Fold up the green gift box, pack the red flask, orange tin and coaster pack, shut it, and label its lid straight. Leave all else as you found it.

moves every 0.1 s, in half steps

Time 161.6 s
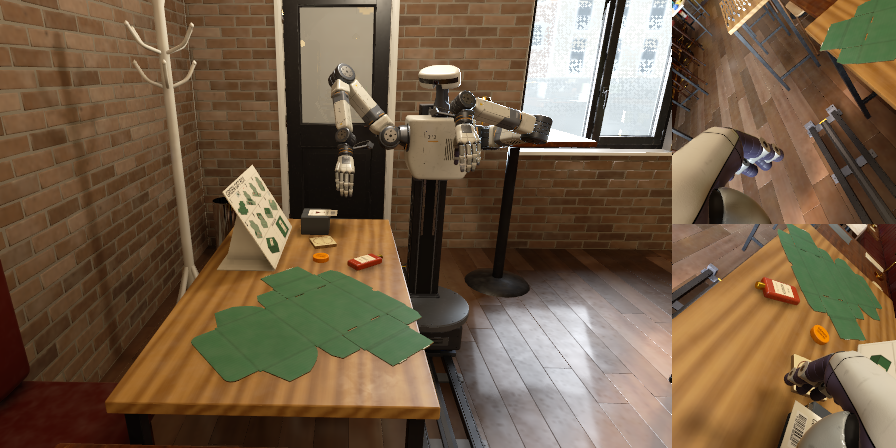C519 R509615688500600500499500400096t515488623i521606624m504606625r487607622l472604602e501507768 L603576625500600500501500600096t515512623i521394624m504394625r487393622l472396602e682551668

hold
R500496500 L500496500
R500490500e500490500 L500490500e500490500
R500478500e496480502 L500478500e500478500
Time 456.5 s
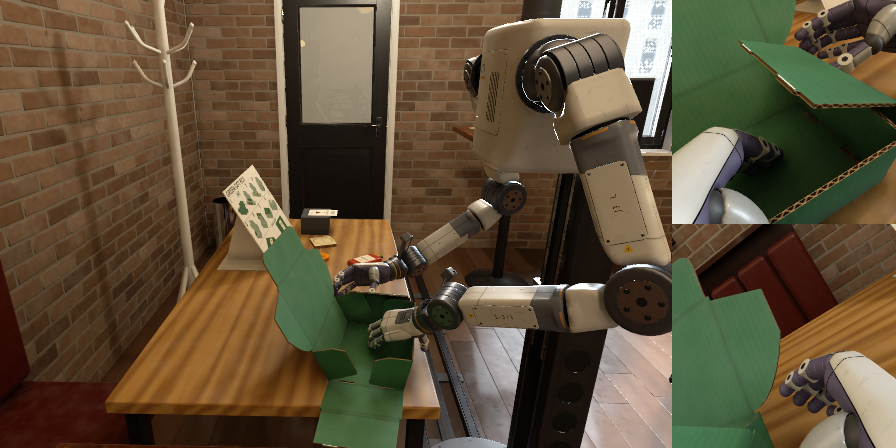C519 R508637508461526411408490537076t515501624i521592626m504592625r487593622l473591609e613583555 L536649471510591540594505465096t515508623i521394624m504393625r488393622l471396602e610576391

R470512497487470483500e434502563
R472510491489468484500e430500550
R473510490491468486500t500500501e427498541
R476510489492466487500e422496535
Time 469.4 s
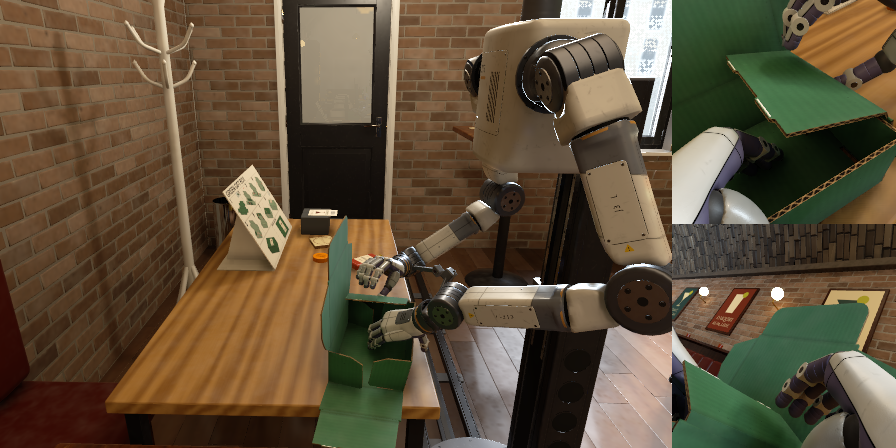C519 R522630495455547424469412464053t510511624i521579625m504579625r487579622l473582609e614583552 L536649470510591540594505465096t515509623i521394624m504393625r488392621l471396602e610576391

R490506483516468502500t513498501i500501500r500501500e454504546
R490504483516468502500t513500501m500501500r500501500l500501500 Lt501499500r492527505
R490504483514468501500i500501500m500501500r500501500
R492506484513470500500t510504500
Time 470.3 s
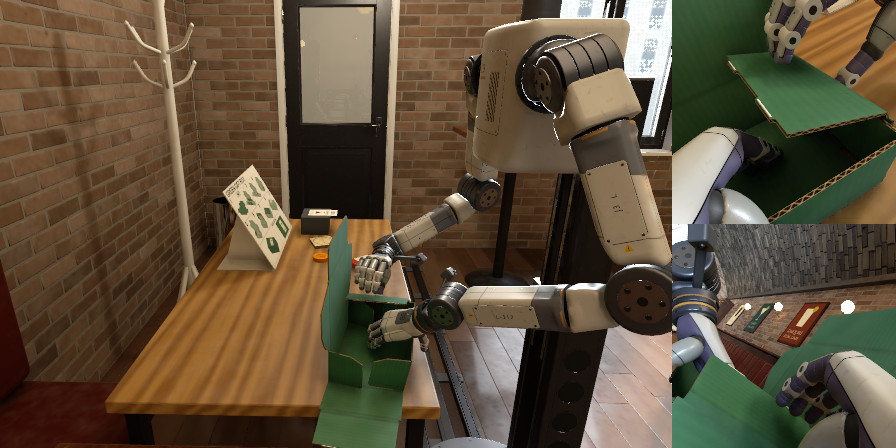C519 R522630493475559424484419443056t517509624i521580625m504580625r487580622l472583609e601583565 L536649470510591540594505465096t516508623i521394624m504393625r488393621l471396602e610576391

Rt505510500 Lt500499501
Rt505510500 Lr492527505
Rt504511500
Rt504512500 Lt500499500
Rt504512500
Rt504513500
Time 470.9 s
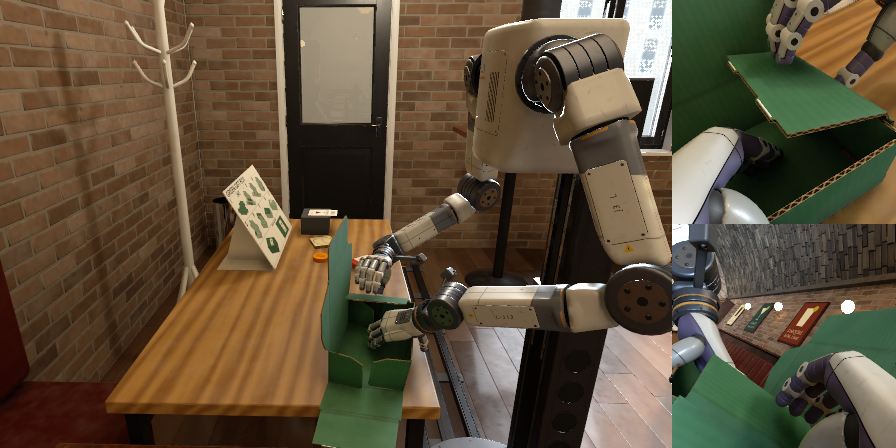C519 R522631493475559424484420443055t516510625i521580625m504580625r487580622l472583609e601583565 L536649470510591540594505465096t516508623i521394624m504393625r488393622l471396602e610576391

hold
Rt503513500
Rt503514499
hold
Rt503514499
Rt503514499
Rt503515499
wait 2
Rt503515499
Rt503516499
Rt503516498
Lr492528504
Rt503516498 Lt499499500
Rt503516498
hold
Lt500502500
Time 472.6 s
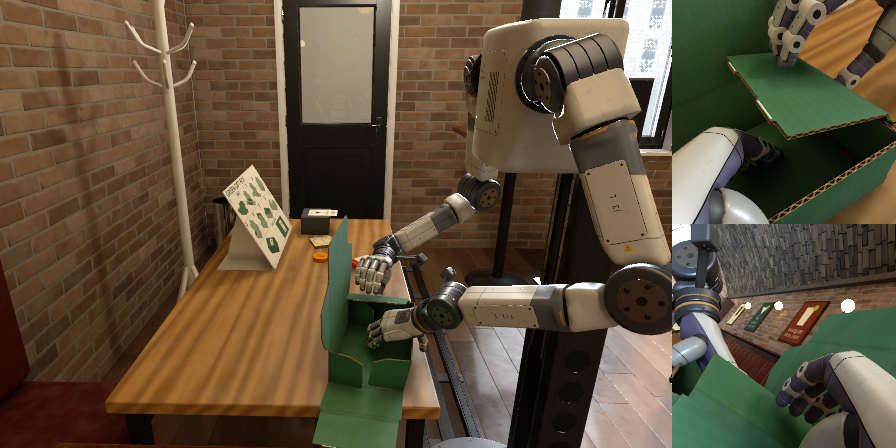C519 R522631493475560424483420443052t515513624i521580625m504580625r487580622l472583609e601583565 L535649471510591539594505465096t515508623i521394624m504393625r488394622l471396602e610576392

Lr492526504
R493500482t503516499 L521552495497504468500
R491500481 L521552495498508466500t501499500
L519550494496514465500t501497501
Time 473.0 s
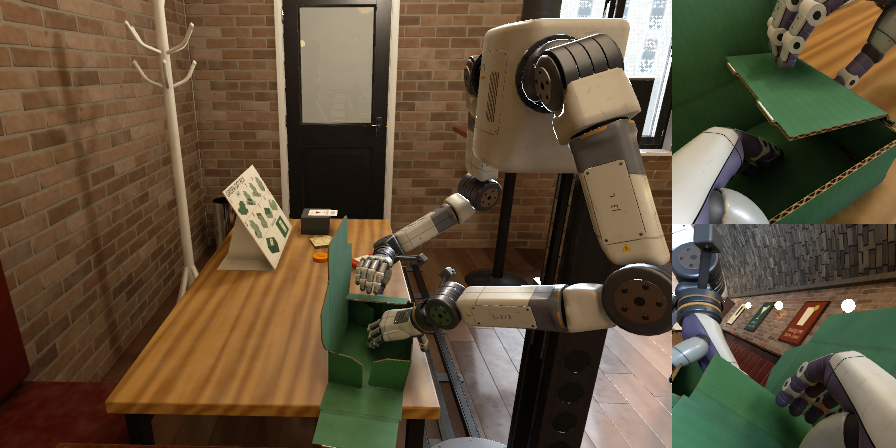C519 R523631493475560424483420443053t515512624i521580625m504580625r487580622l472583609e601583565 L535649470512591539593504463096t515509623i521394624m504393625r487394622l471396602e608576390

Rt504517498 L519550491495520464500
L517552490496522462500t501500500
Rt504518498 L520552490496518462500t500500499r494524504
L523554489t499500500
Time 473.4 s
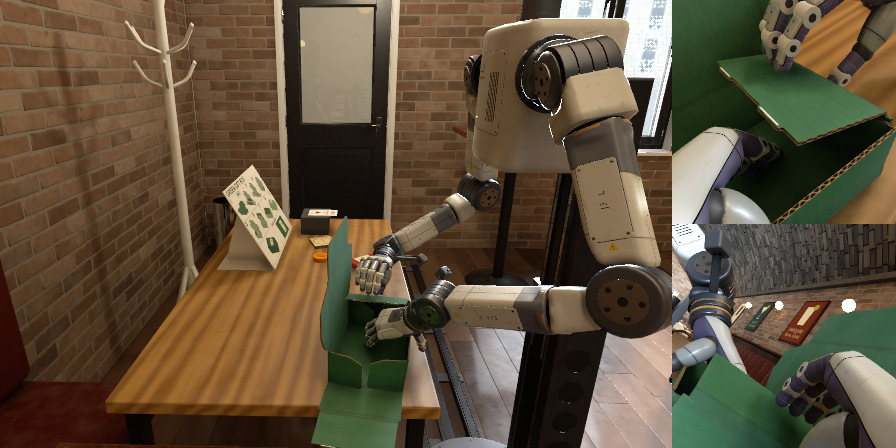C519 R522631493475560424483420443052t515513624i521580625m504580625r487580622l472583609e601583565 L535648469518591536589501454096t518508623i521394624m504393625r486396622l471396602e600575385

Lr495522505
Lr495521505
L525556493497508468500t497499500r495520505
hold
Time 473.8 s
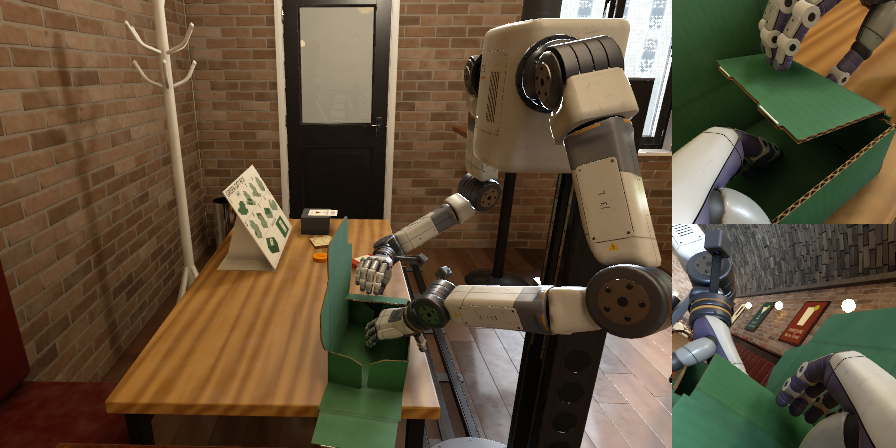C519 R523631493475560424483420443052t515513624i521580625m504580625r487580622l472583609e601583565 L535648469518592536589501454096t517508623i521394624m504393625r486395622l471396602e600574385

Rt504518498 Lr495520505
Lt497500500
Lr495519505
Lt497500500
Lr495519504
Lr495518504
Lt497500499
Rt504518499
Lt497500500r495517504
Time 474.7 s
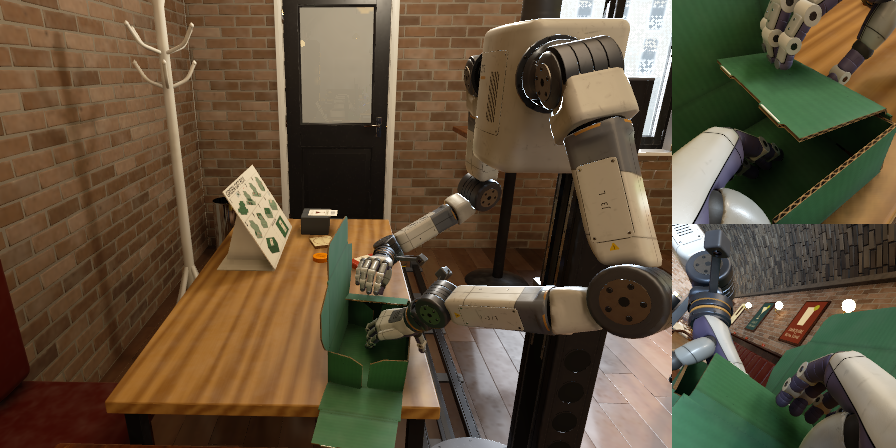C519 R522631493475560424483420443052t515513624i521580625m504580625r487580622l472583609e601583565 L535648469518592536589500455096t515508623i521394624m504393625r487395623l471396602e600574385

Lt498500500r495517503
Lr495516503
hold
Rt504518498
hold
hold
Lt499500500
Rt504518497 Lr494516505
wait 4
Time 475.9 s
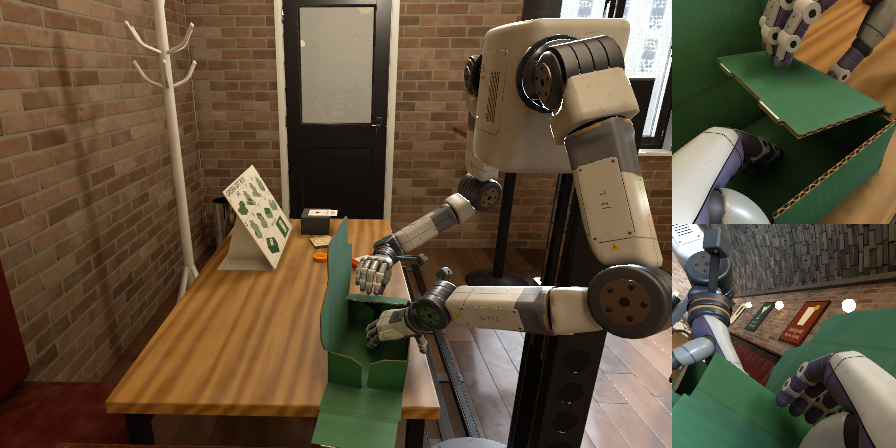C519 R523631493475560424483420442052t515513624i521580625m504580625r487580622l472583609e601583565 L535648469518591536589500455096t516508623i521394624m504393625r488393621l471396602e600574385

hold
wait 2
R490498483497500500500t505520498i500499500m500499500r500499500l500499500 Lr494517506
R490502480510500500500 L518550499497510468500
R491504476523500499500t502512499r500496500l500496500 L518548496497514468500
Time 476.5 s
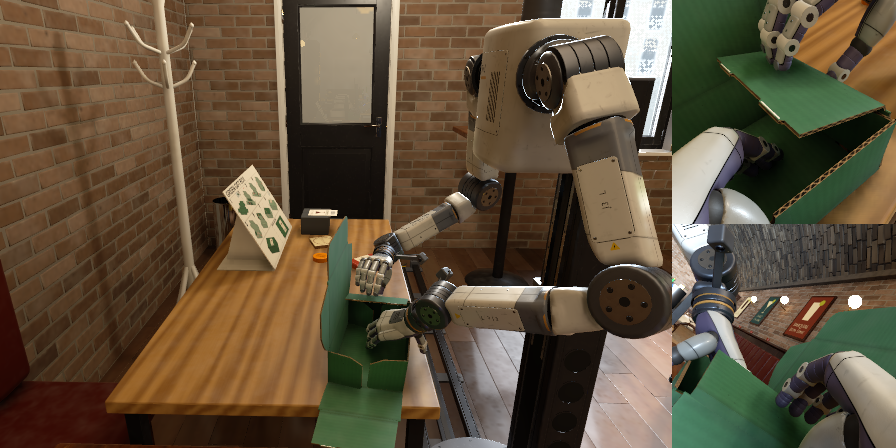C519 R522632493474565428484424437050t515514624i521579625m504579625r487580622l472582609e602583566 L535648468519592536589500454096t515508623i521394624m504393625r488393622l471396602e600574384

R492506474531500498500t501509500i500498500m500499500r500494500l500495500 L518548496497516468500r493517505
R491506476531500498500i500497500m500498500 L517548497497516468500r493517504
R489510477533502499500t501509500e483490533 L517548497497516468500r493516504
R489512477533502499500 L515548496495516469500
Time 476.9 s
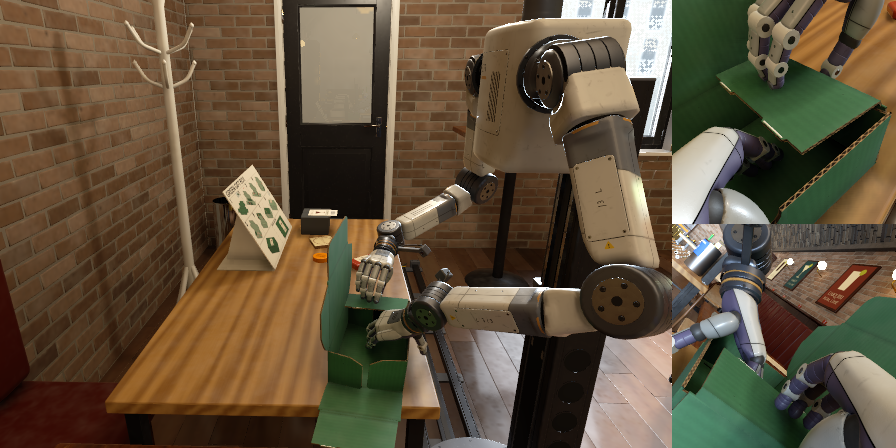C519 R523633491474581447483442420049t514512624i521577625m504578625r487574622l472577609e601580573 L535648467521591535586500448096t515508623i521394624m504393625r487393622l471396602e596573382

R491514478533500499500 Lr494517504
R488512479530500500500
R487510483517502500500 Lr494517503
Rt502510499 Lr495517503
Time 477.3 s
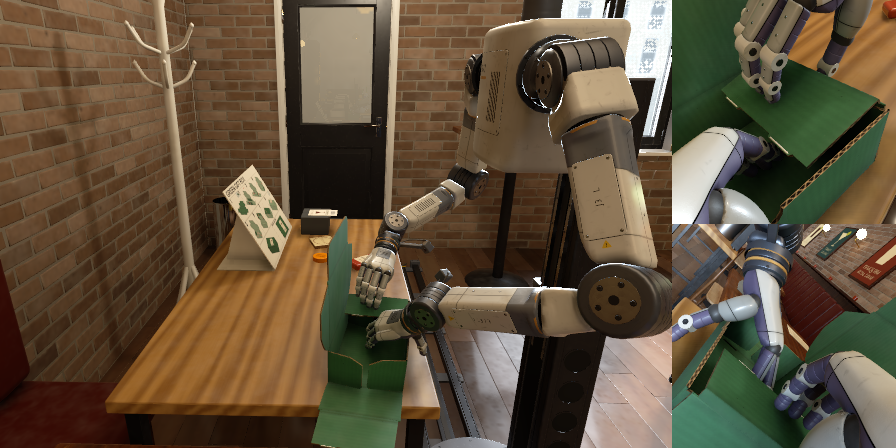C519 R522634489473589463482458411050t514512624i521576625m504577625r488574622l472577609e596578578 L535648467522591534585500447096t515509623i521394624m504393625r487393622l471396602e595573381

R490508490498500499500
hold
hold
hold
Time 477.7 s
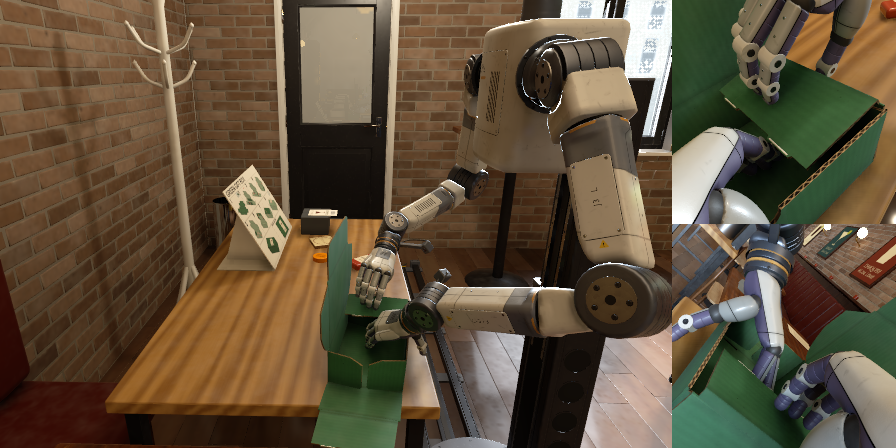C519 R522634489474589463482458411050t514512624i521576625m504577625r488574622l472577609e596578578 L535648468523591534584499446096t515509623i521394624m504393625r488391621l471396602e594573381

R490506487 Lr494519505
R489506484500500500500
R491510486509500502500 Lt500499500r494520505
R490514487516502505500 Lr493521505
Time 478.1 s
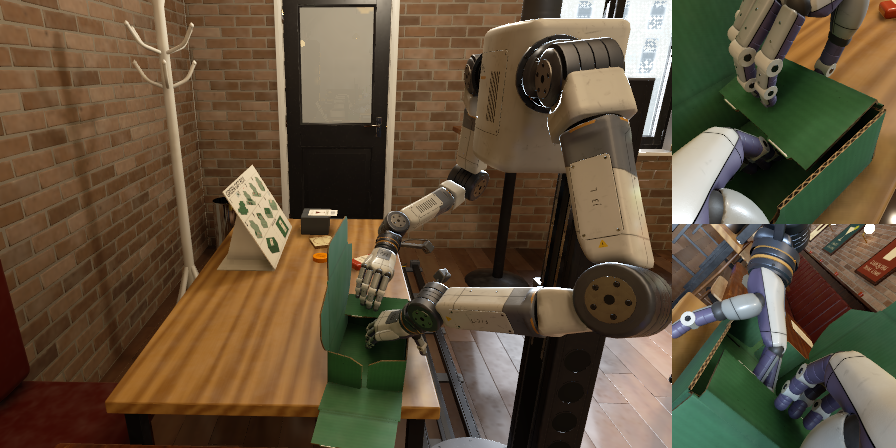C519 R522635489473591468482463409051t514510624i521576625m504577625r487574622l472577609e596579578 L535648468524591534584499446096t515509623i521394624m504393625r488390621l471396602e593573381

R491516488522504507500 Lr493522505
R490514490522504507500
R490512493515502504500t501512500i500499500 Lr493523505
R489508494t501512500i500498500
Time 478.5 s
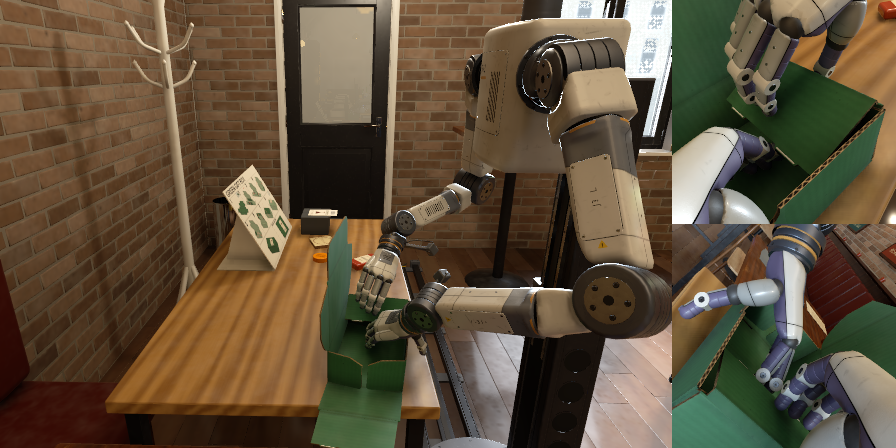C519 R522636489468593481482475405050t514511624i521576625m504577625r488574622l472577609e599581572 L535648468524591535584499446096t516509623i521394624m504393625r488391621l471396602e593573381

Rt501514499m500499499 Lr493524505
Rt501515499i500497499
Rt501516498 Lr493525505
Rt501516499i500497500
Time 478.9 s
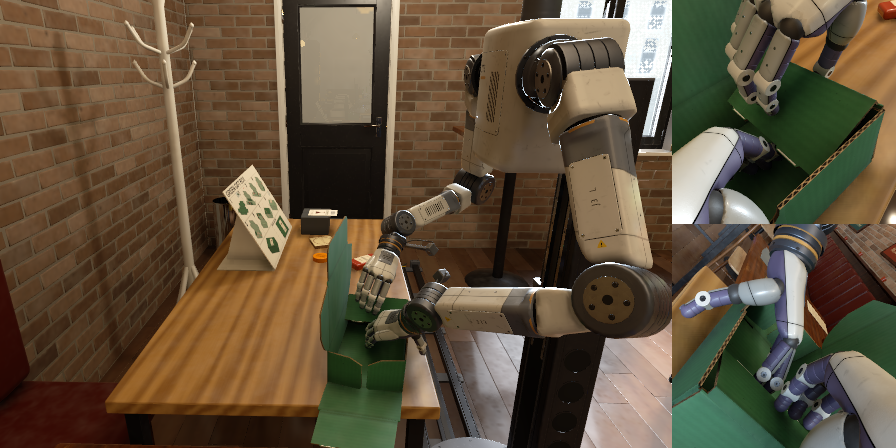C519 R522636489468593482482475405047t515513624i521574625m504576625r487574622l472577609e599581572 L535648468524591535584499446096t516509623i521394624m504393625r488391621l471396602e593573381

R490506490t501518498i500497500m500499500 L518546496493506472500
R489506484t501518498 L518546493493508472500r492526505
R489508484506502505500t501520498i500497500 L518546493492508474500
R490512487514502511500t501522497m500499500 L516546492492508474500
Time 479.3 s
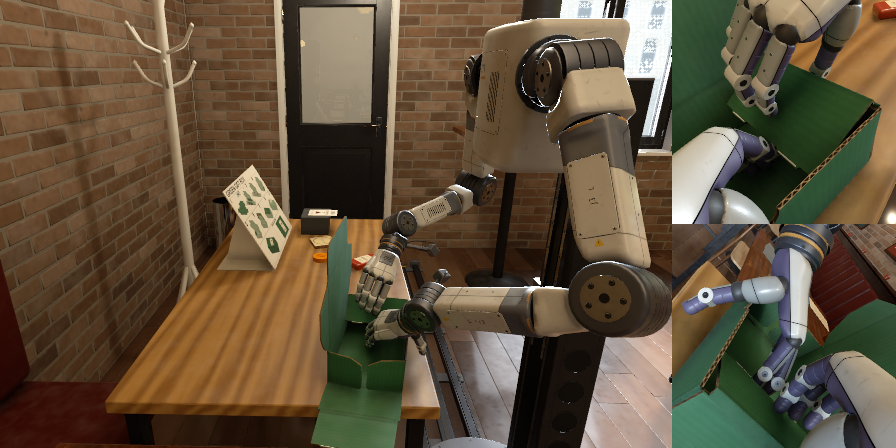C519 R522636489466593486481478404046t514512624i521572625m504575624r487574622l472577609e600581571 L535648468524591534583499444096t516509623i521394624m504393625r488392621l471396602e592572380

R489514492518502513500t501523497i500497500 L516546492493510472500r493526505
R489514492519502511500t501524496i500497499m500499500 L516546489
R486512492512502507500i500497499m500499500 Lr493526505
Rt501523496i499496499m500499500 Lr493526505
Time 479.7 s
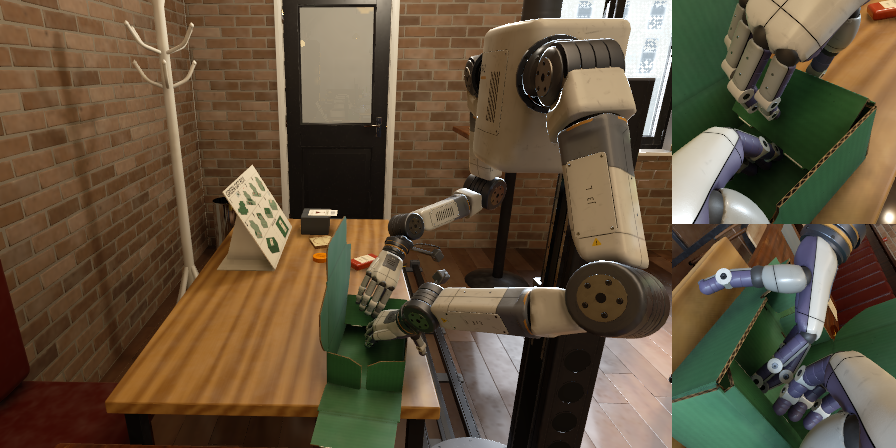C519 R521638489459591497481489402040t514518624i521571624m504574624r487574622l472577609e605583565 L535648468525591534581499442096t516509623i521394624m504393625r488392621l471396602e590572379

Rm500499499 Lt498499500r493527505
Rt502522495i500495499m500499499
Rt503522495m500499500
Rt503527494i500490498m500494500r500495500l500494500 Lr493527505
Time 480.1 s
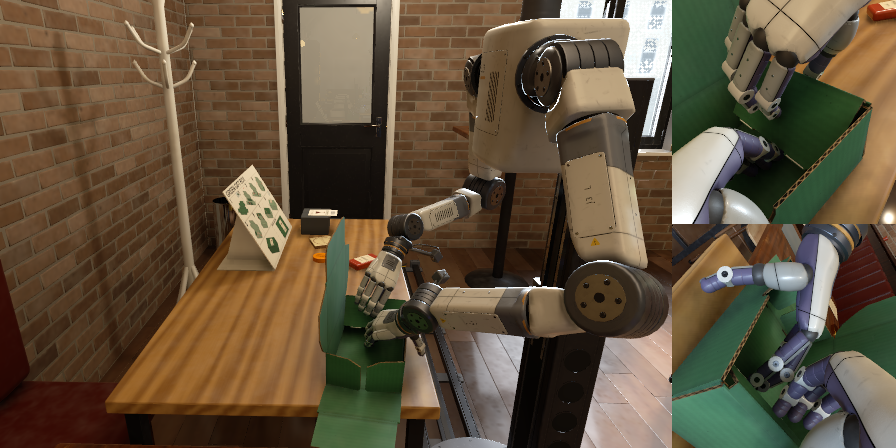C519 R521638489459591497481488402034t514521623i521568624m504573624r487574622l472577609e605583564 L535648468526591534581499441096t515508623i521394624m504393625r488394622l471396602e590572379

Rt503528493i500490498m500493500 L519548491490504473500
Rt504528492i500491498m500493499r500495500l500494500
Rt505529491i500491498m500494499r500496500l500496500 Lt501500500
Rt505530490i499491498m500495499r500496500l500496500 L522548494
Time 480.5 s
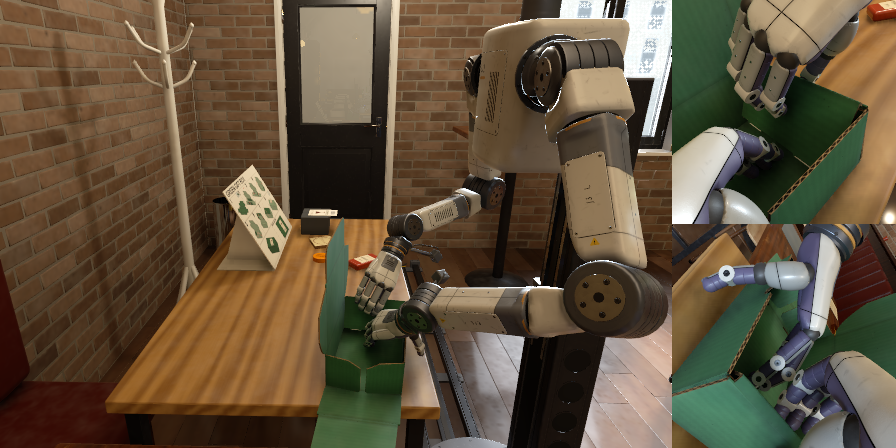C519 R521638490459591497481488402020t513527623i521561623m504564623r488567622l472569609e604583565 L535648468525591534581499441096t515508623i521394624m504393625r488396622l471396602e590572379

Rr500496500l500496500 Lr492523504
Rt504524492i500495498m500499500
Rt504516495i500499500m500501501 Lt500502501r492519504
Rt503510498i500503501m500503502 Lt500504501r492518504
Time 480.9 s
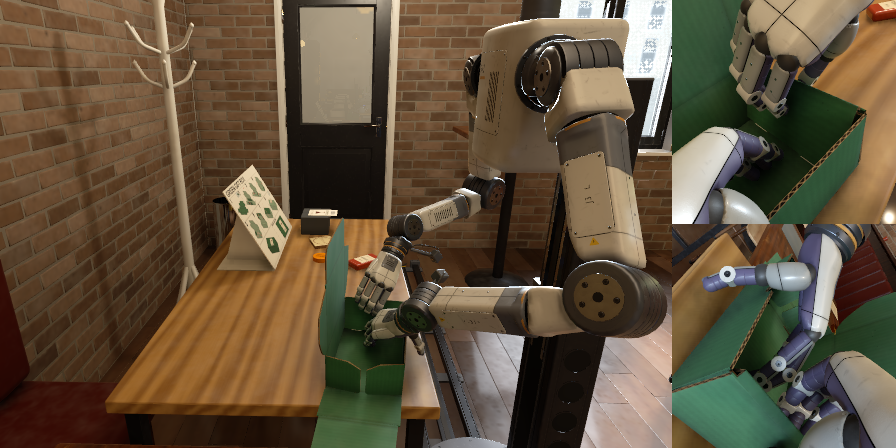C519 R521638490459591497481488402017t513530623i521560623m504562623r488564622l472566609e604583565 L534648468526591534581499441096t515510623i521394624m504393625r488398623l471396602e590572379

Rt502506499i500505501m500504501 Lr491517504
Rt502503500i500505501m500504501 Lr491517504
Rt502503500i501505501m500503501 Lr491516504
Ri500502501m500502501 Lr490516504
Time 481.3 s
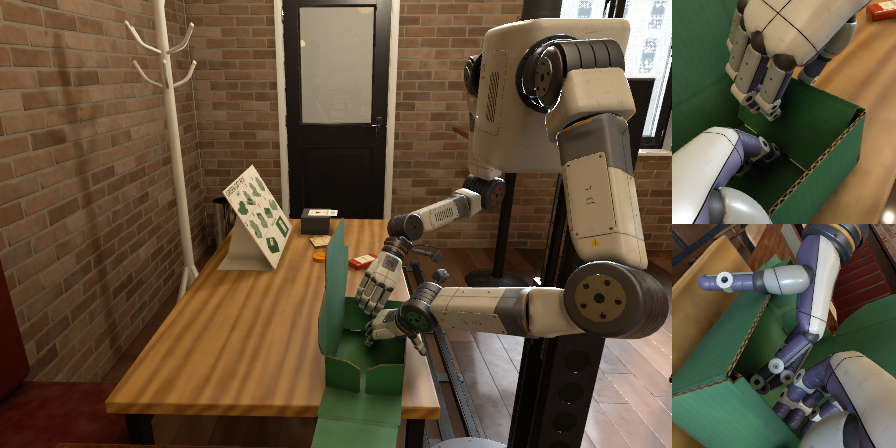C519 R521638489459591497481488402027t513525624i521567625m504567625r488564622l472566609e604583564 L535648468526591534581499441096t516512623i521394624m504393625r488396623l471396602e590572379

Rt502502500m500500501r500503500l500503500 Lt499500500r490515503
Rt503503500 Lr490515503
Rt503504500 Lr490514503
Rt503505500
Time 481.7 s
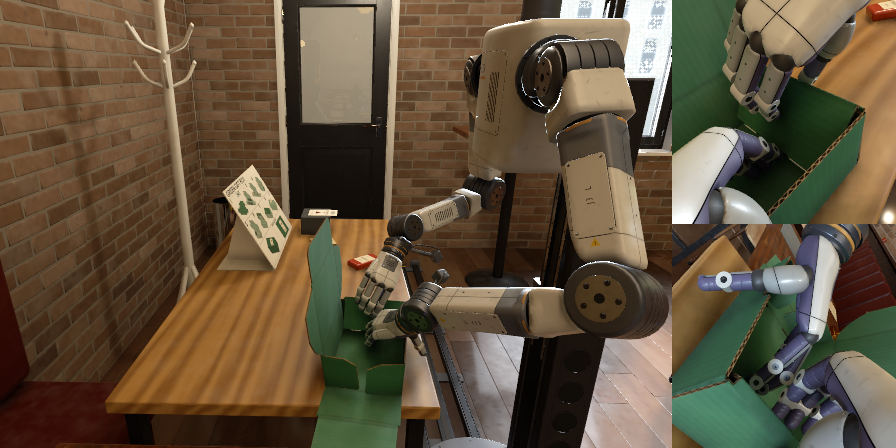C519 R521638488459591496481488402028t514523625i521567625m504567626r488567622l472569609e604583564 L535648468526591534581499441096t515512623i521394624m504393625r488396622l471396602e590572379

Rt503506499 Li501500500r489513503
R494504498500500500500t503507499 Lr489512503
R492508497509498502500t503508499 Lt500501500
R492512494518498503500t503508499 Lr488511503
